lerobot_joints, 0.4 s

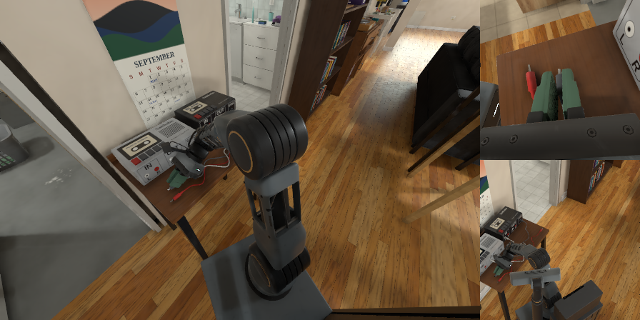R joints -5 14 117 -123 -77 -132, 402 186 28, -25 80 -54, 95 31 2, 10. Torso joints 181. Base. Camera 12 131 488, 61 -30 -73, -45 -89 0
{"j1.pos": -5.1, "j2.pos": 13.5, "j3.pos": 116.8, "j4.pos": -122.6, "j5.pos": -77.3, "j6.pos": -131.6, "grip.pos": 11, "t1.pos": 181.0, "forward.pos": 0.0, "left.pos": 0.0, "turn_left.pos": 0.0}

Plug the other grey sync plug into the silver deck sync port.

{"j1.pos": -2.1, "j2.pos": 3.4, "j3.pos": 123.1, "j4.pos": -116.8, "j5.pos": -69.6, "j6.pos": -129.2, "grip.pos": 0, "t1.pos": 181.1, "forward.pos": 0.0, "left.pos": 0.0, "turn_left.pos": 0.0}
